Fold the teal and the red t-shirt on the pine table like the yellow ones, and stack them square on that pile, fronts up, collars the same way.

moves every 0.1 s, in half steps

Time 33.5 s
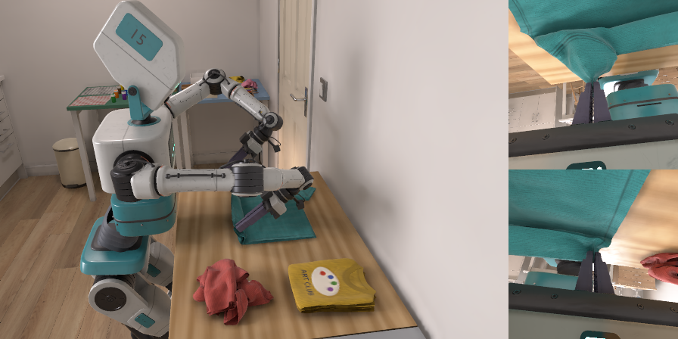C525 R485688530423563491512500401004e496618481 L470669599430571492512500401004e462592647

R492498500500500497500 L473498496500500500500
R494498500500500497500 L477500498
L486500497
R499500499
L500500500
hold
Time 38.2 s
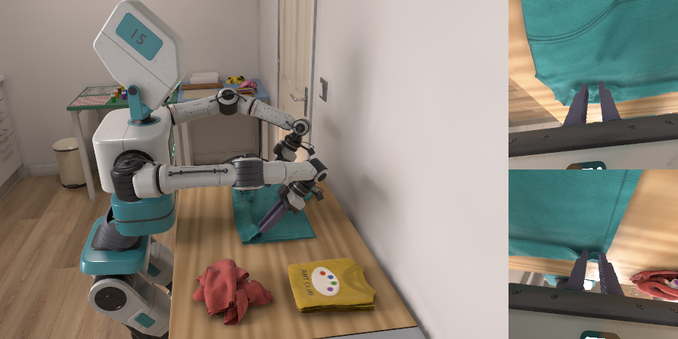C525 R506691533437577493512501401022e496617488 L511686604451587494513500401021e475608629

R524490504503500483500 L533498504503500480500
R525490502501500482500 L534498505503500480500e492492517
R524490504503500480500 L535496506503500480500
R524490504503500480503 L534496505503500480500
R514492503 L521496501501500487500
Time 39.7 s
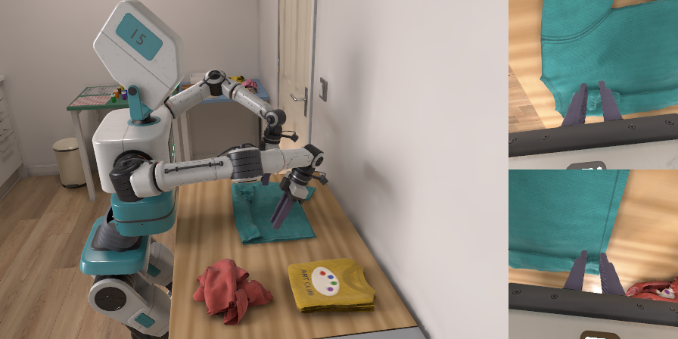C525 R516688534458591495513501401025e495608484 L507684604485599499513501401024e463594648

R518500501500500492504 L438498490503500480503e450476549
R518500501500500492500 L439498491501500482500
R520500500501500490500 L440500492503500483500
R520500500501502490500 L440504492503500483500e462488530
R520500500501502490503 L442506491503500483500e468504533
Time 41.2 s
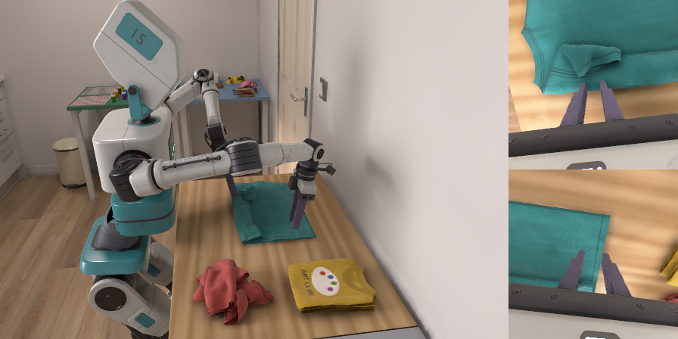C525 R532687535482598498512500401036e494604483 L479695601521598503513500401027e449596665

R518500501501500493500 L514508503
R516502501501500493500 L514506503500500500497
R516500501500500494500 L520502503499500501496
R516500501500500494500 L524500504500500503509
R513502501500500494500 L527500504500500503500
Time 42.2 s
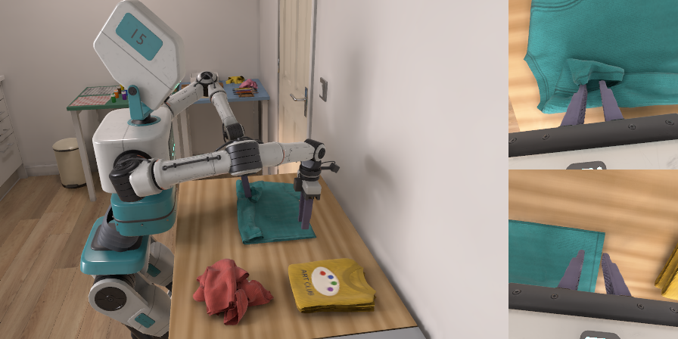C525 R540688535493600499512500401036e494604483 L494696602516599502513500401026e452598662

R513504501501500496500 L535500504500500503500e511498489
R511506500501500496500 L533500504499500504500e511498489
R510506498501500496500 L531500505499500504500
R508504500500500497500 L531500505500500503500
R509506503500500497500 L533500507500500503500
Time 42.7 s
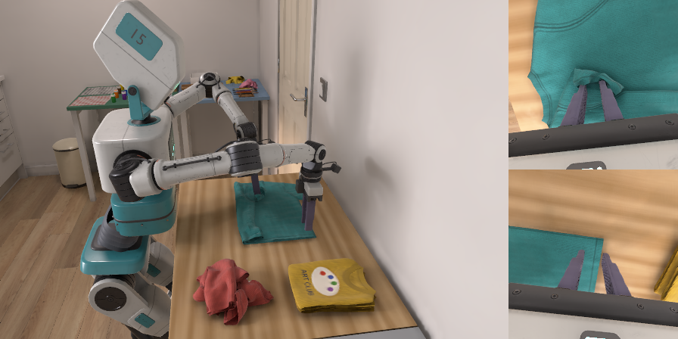C525 R543690535496600499512500401036e494604483 L503696604512599502513500401026e455599660

R509506503500500497500 L533500504499500504500
R507506501500500497500 L533500504500500506500
R506504500500500497500 L533500504500500506500
R506504500 L534500505499500504500
R506504500501500499500 L533500507499500504500
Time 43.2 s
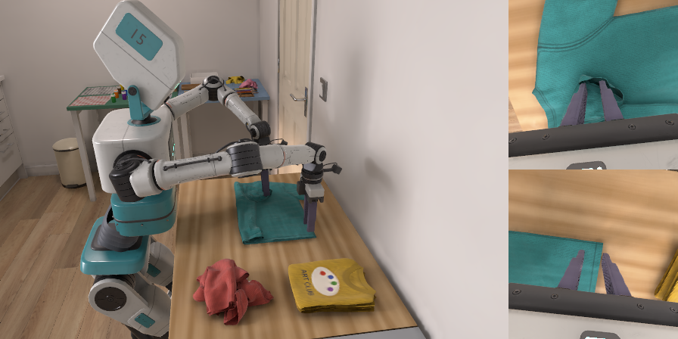C525 R545691535498600499512500401036e494605484 L512696605507600501513500401026e459601656

R506506500501500499500 L534500505499500507500
R504506499 L534500505499500507500
R504504501 L534500505500500506500
R503504503500500497500 L534498505500500506500
L523500502499500504500
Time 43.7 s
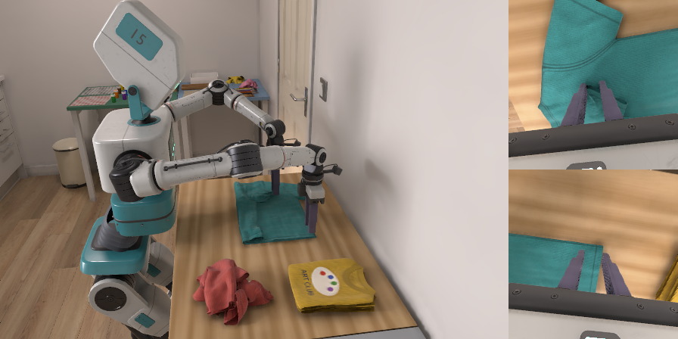C525 R546693535500600500512500401036e495606484 L521696606500600500513500401026e464604651

L510500501
hold
L500500500
R501500499
hold
L500500500500502500500
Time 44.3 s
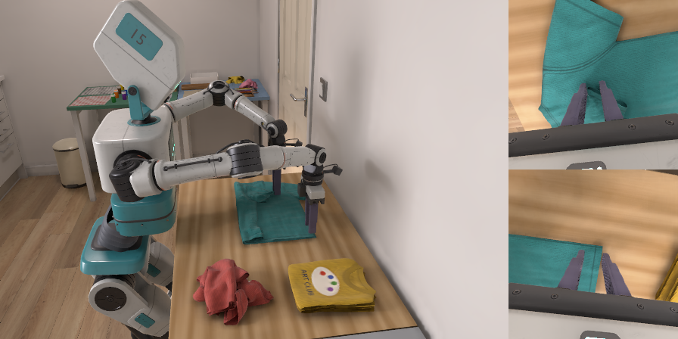C525 R546693535500600500512500401036e495606484 L521696606500600500513500401026e465605650

L506492500500512503500
L511482500501526504503
L514476500500532506500
L514478500500532506504
L514480500500532506500
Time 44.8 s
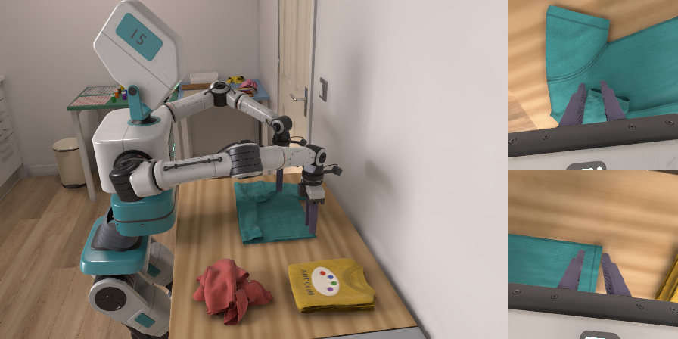C525 R546693535500600500512500401036e495606484 L524691606496600500491500400030e467605647

L514480500501534504500
L514482500503534506500
L514484500503532506500
L516486501503532506500
L516488501503532506500
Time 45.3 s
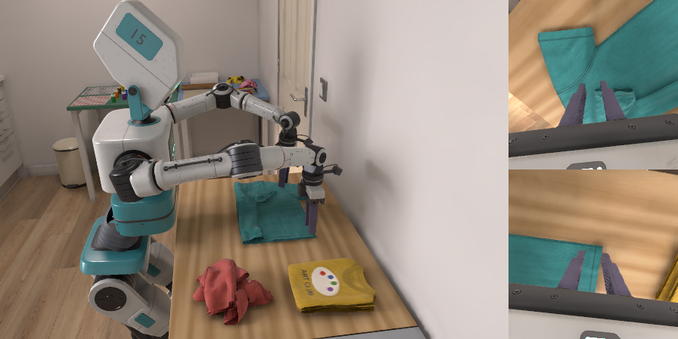C525 R546693535500600500512500401036e495606484 L528687606492600504460501408030e470606641

L514490500503534506500
L516494501503534506503
L516496501504532504500
L517498500504532504500
L517500500504532504500
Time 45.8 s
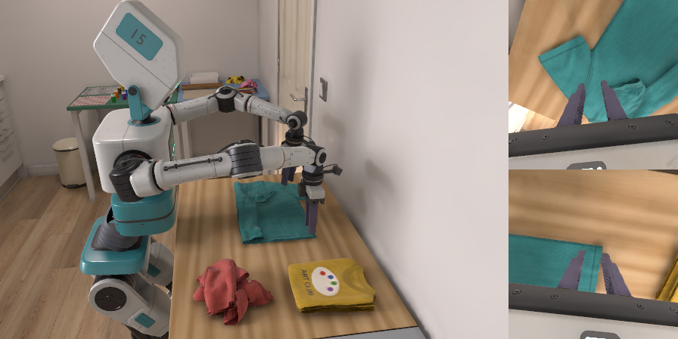C525 R546693535500600500512500401036e495606484 L532685606489599511434500425033e474607633

L517502500504534504500
L516502501504534504500
L516500501506532503500
L517500503506532503500
L518502501507534504500
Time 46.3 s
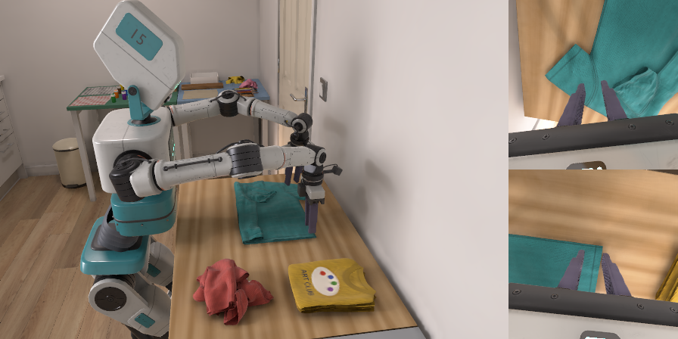C525 R546693535500600500512500401036e495606484 L537685606490598518414500449033e477609626

L517502500507534504500
L516502501507532501500
L517504503507532501500
L518504501507534501500
L517506500507534501500
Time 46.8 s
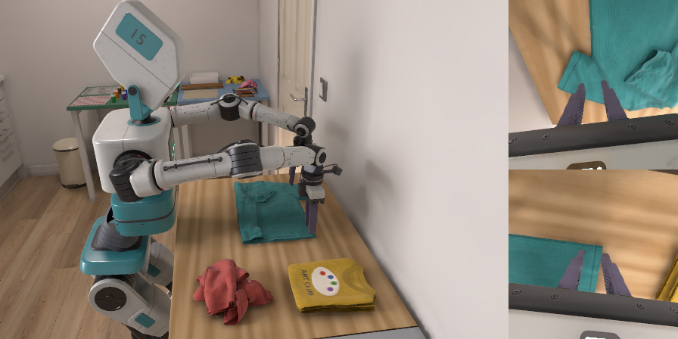C525 R546693535500600500512500401036e495606484 L542686606494596528402500479033e478611620

L517506500507532501500
L518508501507532501500
L518508501508534500500
L518508501508534500500
L518510501507534498500e500494500
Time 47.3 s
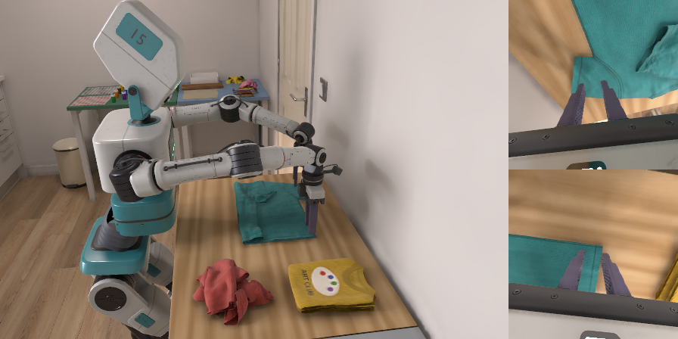C525 R546693535500600500512500401036e495606484 L546688606504594535401500511033e479612617

L518512501507532498500e496492504
L517512503507532498500
L518516501508534497500
L518518501508532497500
L511512500504520499500
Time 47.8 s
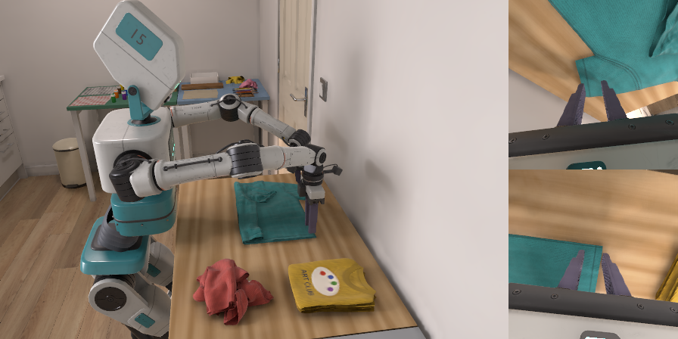C525 R546693535500600500512500401036e495606484 L551692607517591539409500541033e478611619

hold
hold
hold
R500510503 L500506500
R503520506 L500514503
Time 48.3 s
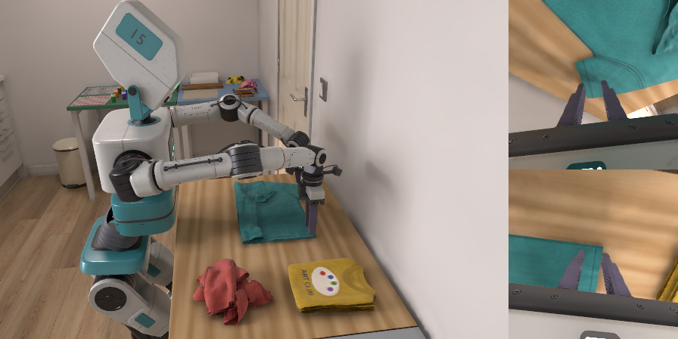C525 R546694536500600500512500401036e495606484 L552694607518591538410500543033e478611619

R506524506 L500518503
R506520506 L499516501499500499500
R503512503 L499510499
hold
hold
R500500500
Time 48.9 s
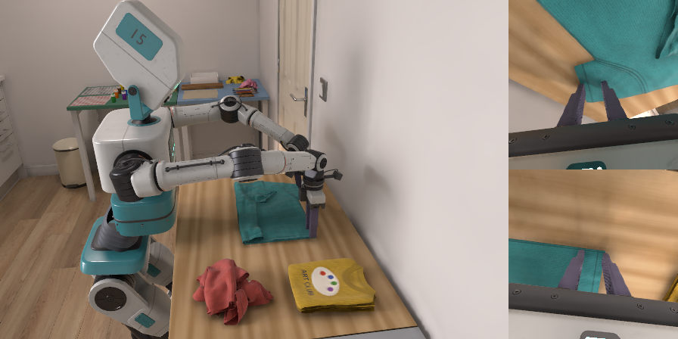C525 R547698536500600500512500401036e495609486 L552696607519591538410501543033e478613620

hold
R500502500 L501502501
R500506500 L500504503
R500508500 L500506503
R500506500 L500506503
R500504500 L503506503
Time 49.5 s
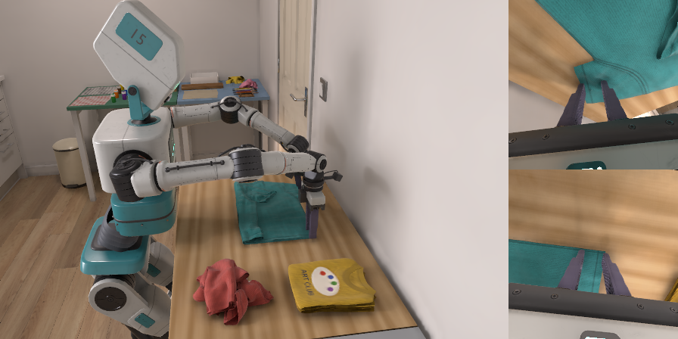C525 R547699536500600500512500401036e495610486 L552697607519591538410501543033e478613620

R500506500 L503506503
L501506501
R500506500499500501496 L500506503500500500497
hold
R500506503501500501491 L499508504500500500493
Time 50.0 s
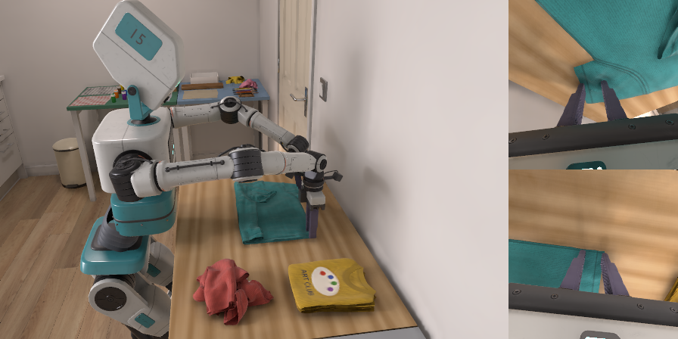C525 R547699537500600499512499401027e495610487 L552698608519591538410501543033e478614620

R499506504 L497508503
R499508504500500500496 L497506503500500503495
R500508506 L496506504
R499508504500498500495 L497508503500500500496
R499508504 L494508503
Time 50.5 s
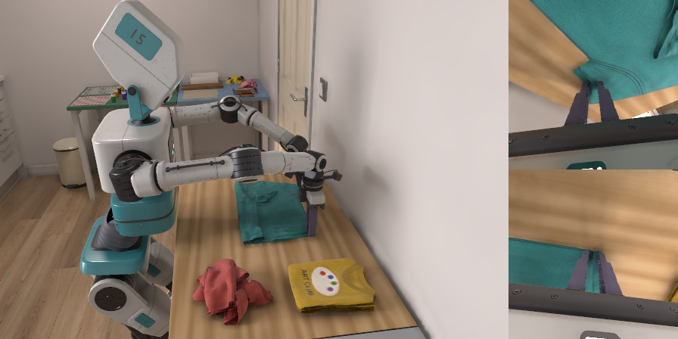C525 R547699537500600500513499401019e495610488 L551698608519591538410501543018e478613621

R499508504501500501495 L494508503500500500495
R497508506
R499508504500500500495 L496508501500500503496
R497508506 L494508503
R500508506501500501497 L494508503499500501497
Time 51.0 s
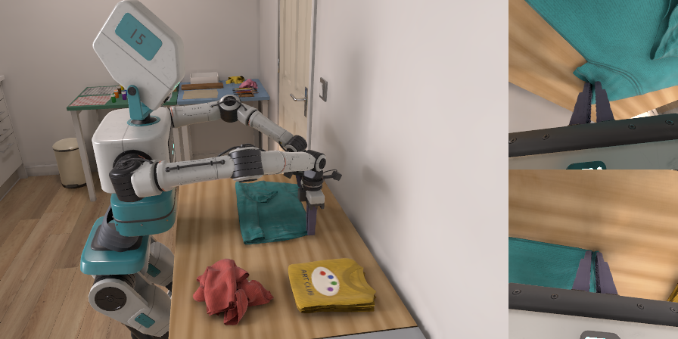C525 R547699538500600500512500401005e495610488 L550698609519591538410501543004e478613622

R500508506
R499508504 L497508503
R497508506 L494508503
R499508507
R499508507500500500490
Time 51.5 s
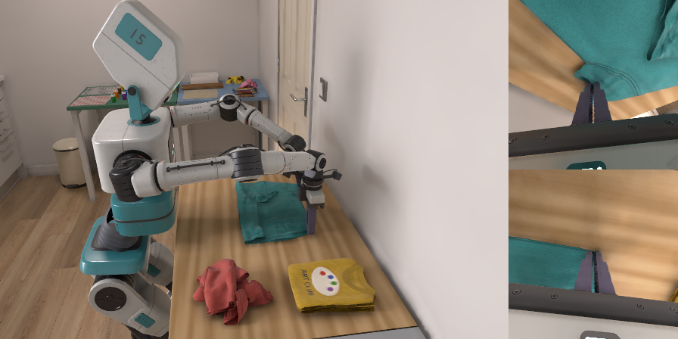C525 R547699539500600500512500401004e495611489 L550698609520591537410501543004e478612623

L497508503
R499510501
hold
R499508501
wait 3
L497508503501500501500
hold
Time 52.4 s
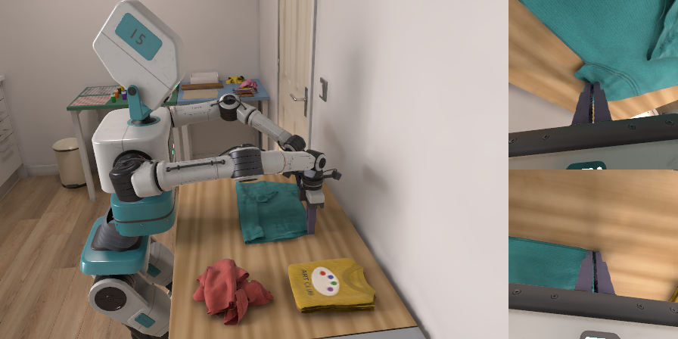C525 R547699539500600500512500401004e495610489 L550698609520590538410501544004e478612623

hold
L499508501
R499506501500500497500 L496502501499498501500
R497500500501500490500 L492494500496496501500
R497494500503498483500 L490484499494494500500
R496490499503498480500 L489476497493494499500
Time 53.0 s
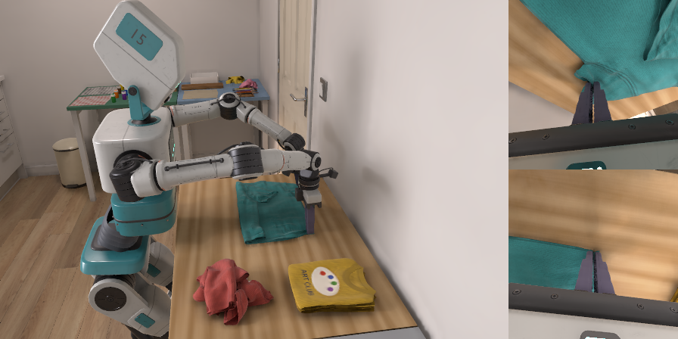C525 R547698539507600500513499401004e495607485 L548696609518591536409502541004e477611625

R494486500503500480500 L486476497491492497500
R494486500504500482500 L486478497491490497500
R494488497504500482500 L486480497491490497500
R493490496503500480500 L484480496490490496500
R493490499503500480500e491484475 L483480497491488494500
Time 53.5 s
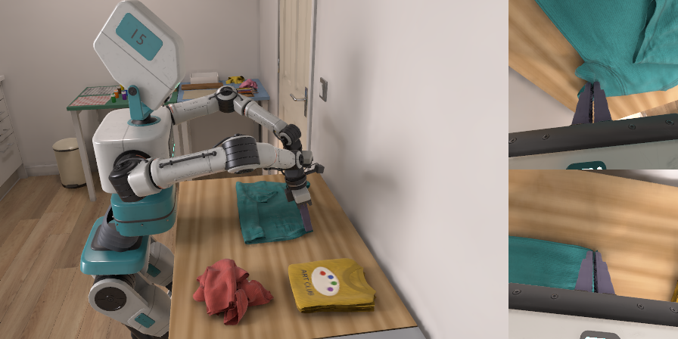C525 R545695539526597503513500401004e492598478 L544690608518594530406508533004e474606632

R494488500503500480500e494492475 L480482497491488494500
R493490499503500480500e494492477 L482484496491488494500
R492490500503500480500e495498476 L480484497491488494500
R491492497503500480500e497504477 L479484496490486493500
R490492499503500480500 L476484496489484492500
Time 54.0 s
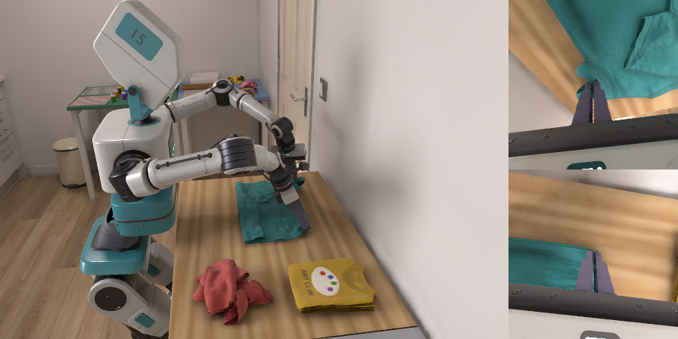C525 R543692539544590505513500401004e491597472 L539685607521595524403516520004e470601639

R490490499504500479500 L473484496489482492500
R489490497504500479500 L473484496490482490500
R487492496503500480500 L473486493491480489500
R486494497503500480500 L470488493491480489500
R487496499503500480500 L470490496491480489500
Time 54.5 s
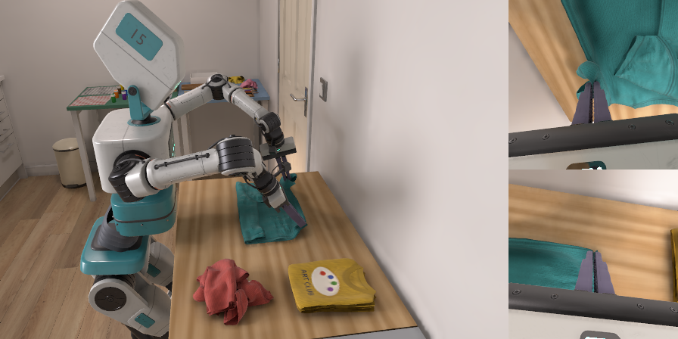C525 R540690538561579508513500401004e490597469 L531681606527594520404527501004e465597647

R487498499501500482500 L470492496491482489500
R489500497503500483500e503504506 L472498495493482490500
R489500497503500483500e504508507 L472502495493482490500
R489500497501500484500 L473504496494482489500
R487502499501500484500 L472506498496482490500
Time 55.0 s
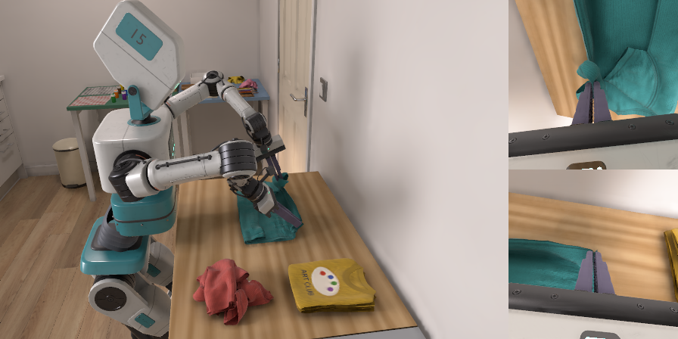C525 R536689538573568509513500401004e491599470 L523680605534592518409537482004e460595652

R487504499501500484500 L470510496496482490500
R487504499501500484500 L470514496497482489500
R487506499503500486500 L470516496497482489500e499496499
R489506497503500486500 L470518496496482490500
R489508497501500487500 L470522496497482492500
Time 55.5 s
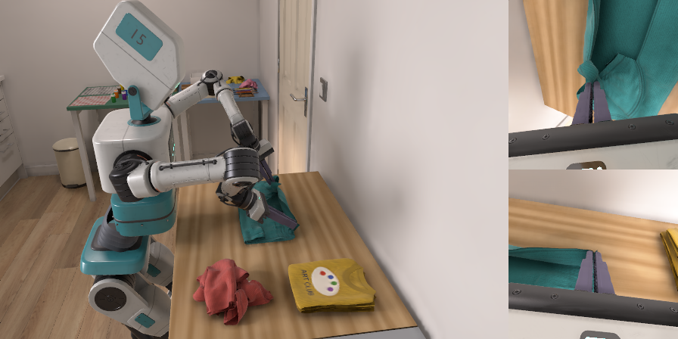C525 R533690537582557511513500401004e493605473 L515684604540589521417545466004e459595653

R489508497501500487500 L470524496498482490500
R490508499501500490500e506516517 L474522495500486492500
R494504500
L497502500499498499500
R500500500500500500500
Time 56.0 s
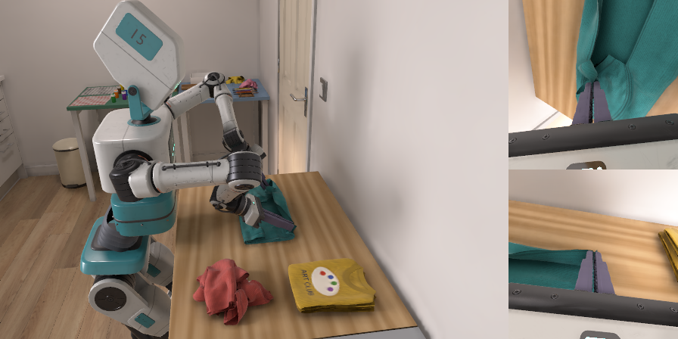C525 R531692537585551511513500401004e494609476 L510688604543587524424549458004e461597652

hold
hold
L499500499
L493504499
R500498500501502499500 L487506496501500499500
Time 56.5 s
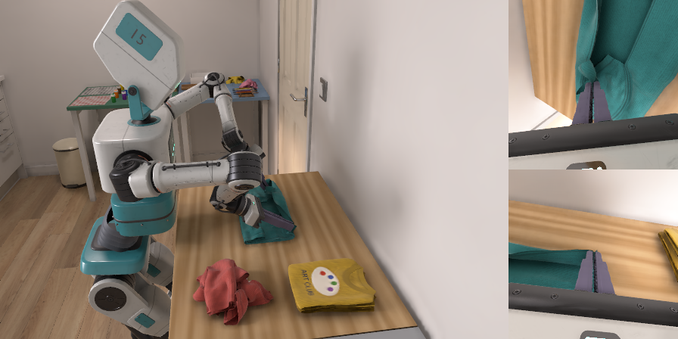C525 R531692537586551511513500401004e494609476 L509688603543587524424549457004e461597652

L484506496
R500500500500500497508 L486506497500500500496
L487506499
R500500500500500500510 L487506499500500500508
R499500499500500503507 L490506499501500501500
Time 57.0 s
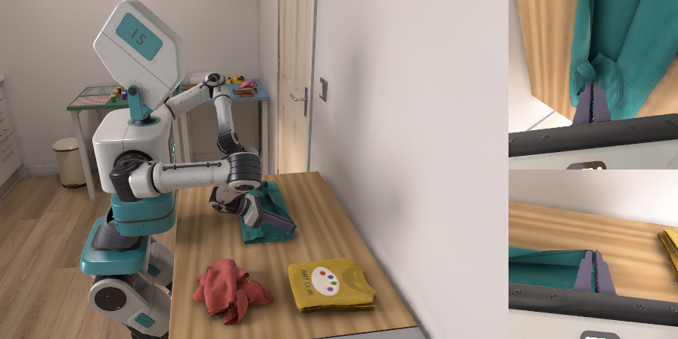C525 R531691537586550511512500401014e494610477 L506690603543587524424550458003e461598652

R497500500500500503511 L490506499500500503516
L490504499497500503500
R497500500499500501504 L489504497497500503500
R496500499500500503500 L487504496497500506500
R493500499499500504500 L484504496496500507500
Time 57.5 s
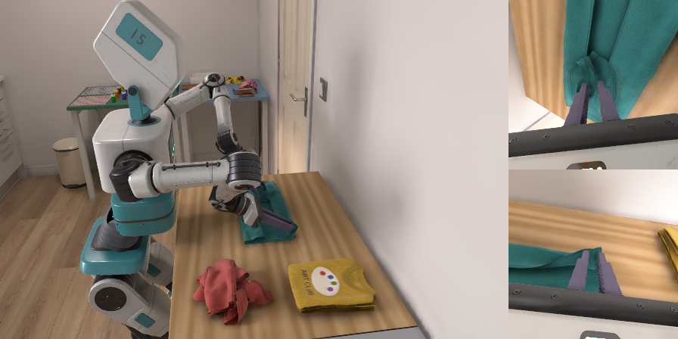C525 R530691537585552511512500401018e494609476 L503691602540589523422546457019e461598652

R490500499499500507500 L482504499496500507500
R486500500500500508500 L479504499494500509503
R483502497499500510500 L477504498493500513503
R480502497497500511500 L477504498493500513500
R480502497497500514500 L476504496493500513500
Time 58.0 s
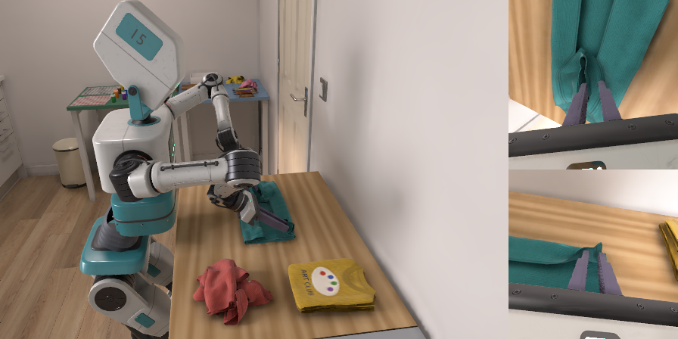C525 R525692537580559510512500401018e494607474 L497692602531593518418536455022e459599656

R479502496497500514503e494480492 L474502495492500514500e489496511
R479502496497500514503e494480494 L473502496492500514500
R479500496497500514500e494484492 L475500498493500513500
R480498497499500516500e493484487 L476500496493500513500
R479498496499500516500e493484487 L476500496492500511500
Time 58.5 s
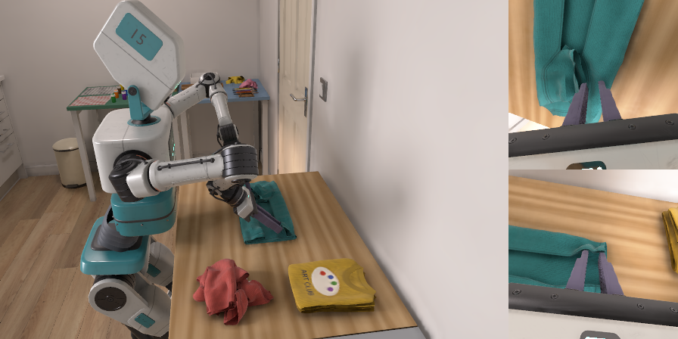C525 R520692536571570509512500401021e492602471 L490692600519598511415522453022e456599659

R477496498497500514500e493482493 L475500498493500510500
R477496498499500516500 L475498498495500511500
R479494496497500517500 L476498496495500511500
R477492498497500517503 L474498495493500513500
R475490498497500517500 L473500496493500513500
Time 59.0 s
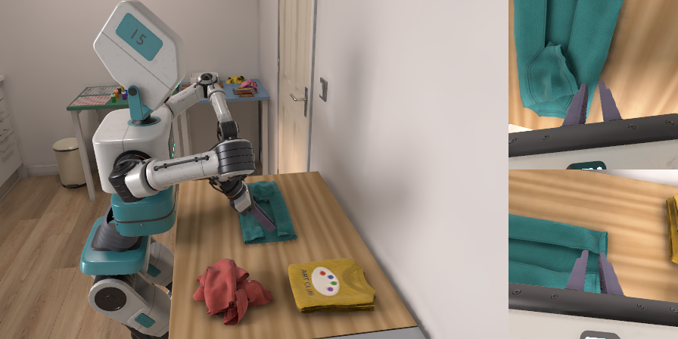C525 R513690535559580507512500401021e490597468 L483692600508600505413509452022e453600663

R475490498497500520500 L475498498495500511500
R474490495497500520500 L473498496495500511500
R476490496497500520500 L473498496495500511500
R486494497 L483498497496500507500
hold
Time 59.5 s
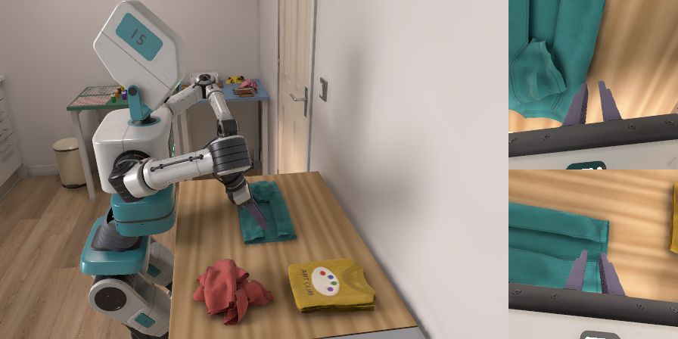C525 R508688534547588506512500401024e487593464 L477692599500600500412500452022e450601665

hold
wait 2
B500500502
B500500505
R499500501 B500500507
B499500508
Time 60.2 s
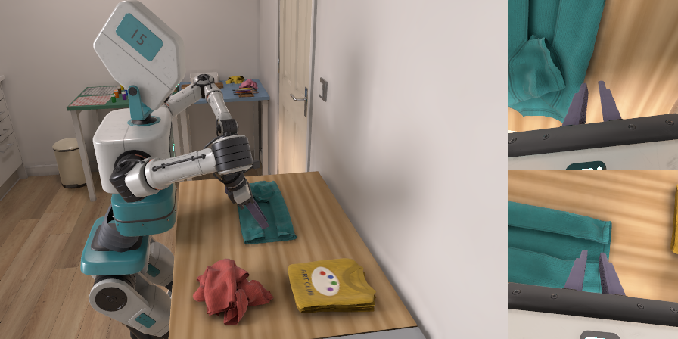C525 R508688536547588507514500401024e488593466 L476692600500600500413500450022e449601666

B499500510
B499500512
B499500514
B499500515
B499500516
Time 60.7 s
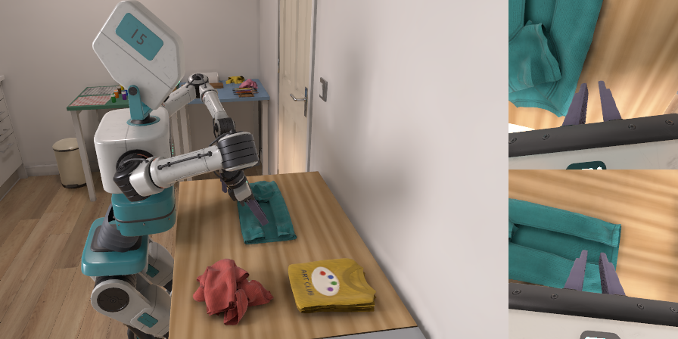C525 R508688541547588509519500402024e491593470 L473692604500600500416500446022e443601668

B499500517
B499500517
B499500517
B499500516
B499500516
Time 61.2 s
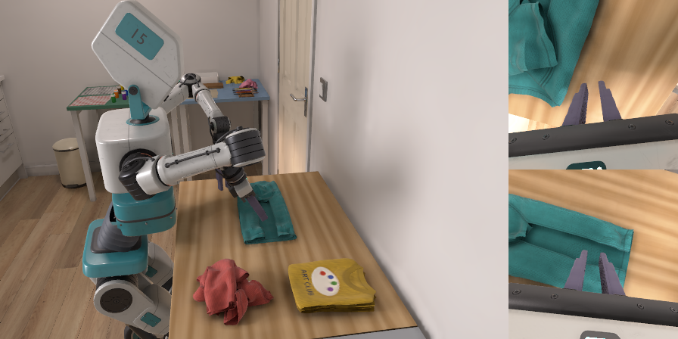C525 R507688548546588512525500403024e495593476 L468692608500600500419500441022e434601670

B499500515
B499500514
B499500513
B499500511
B499500509
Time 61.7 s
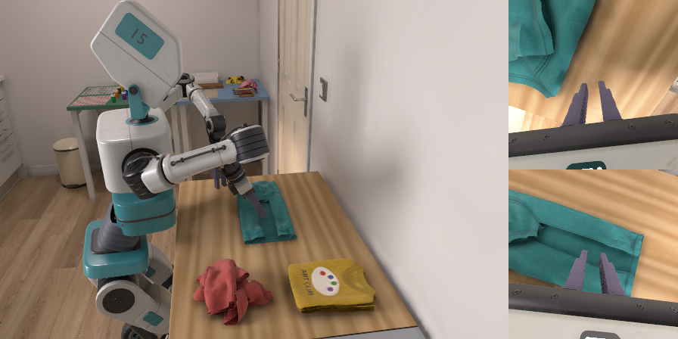C525 R506688554546588514530500405024e498593481 L465692612500600500422500437022e427601672

B500500507
B500500505
B500500503
hold
hold
hold
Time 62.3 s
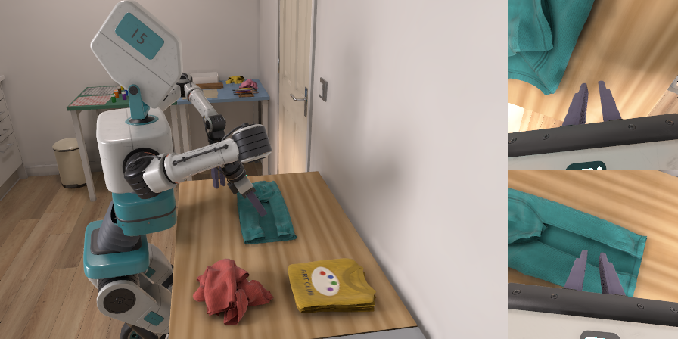C525 R506688555545588515531500405024e499593483 L464692613500600500423500436022e425601673

hold
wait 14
R492494506500500503500 L528490508500488500500
R480488512500500506500 L558480517500476500503
R478486517499500507500 L568478522500472500500
R478488520499500507503 L565480522500470500504
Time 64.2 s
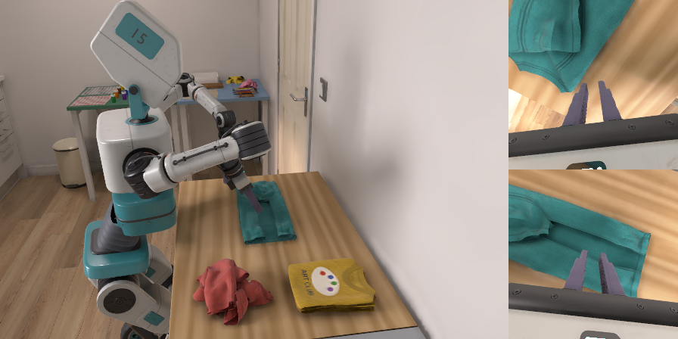C525 R503685558542590514531501405024e499592484 L475688616499600500435500424022e427601671

R479490522499500507500 L563482519500472500500
R481492523500500506500 L561484517500474497506
R479494527500500506500 L558486517500474497500e520490483
R479494527499500507500 L554486516500474500500
R481494529 L550488515501478499500
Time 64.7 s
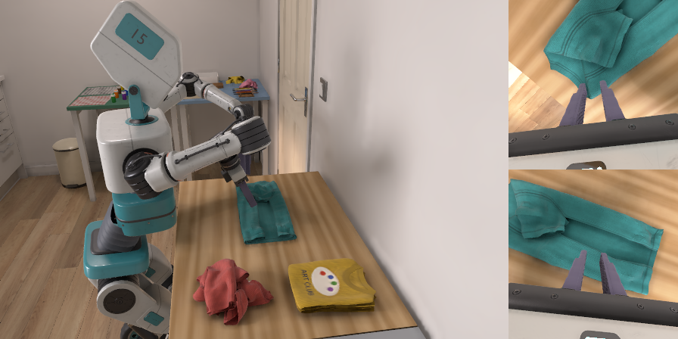C525 R497683565536592514531502405027e499591491 L491683620499600500456499410028e433599666

R482496530500500506500e498494531 L545492511501478499500
R484498534500500506503 L541496509501478499500
R486498534500500506500 L538498506500480500503
R486498534 L534500505500482500500
R488498536500500503500 L531500505500482497504
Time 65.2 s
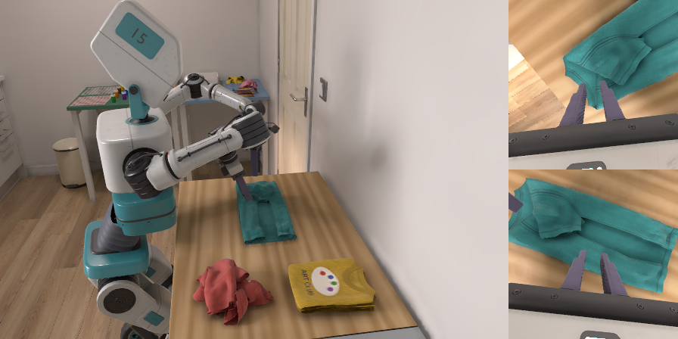C525 R493683574533594513530503405030e499591500 L502683622499600500474500403028e439600662

R489500540501500504500 L531500505500482497500
R489502543500498506500 L531502505500484500500
R489504545 L530504504500484500500
R488504547500500503500 L527506504500484500500
R490506551500500503500 L524506504500484500500
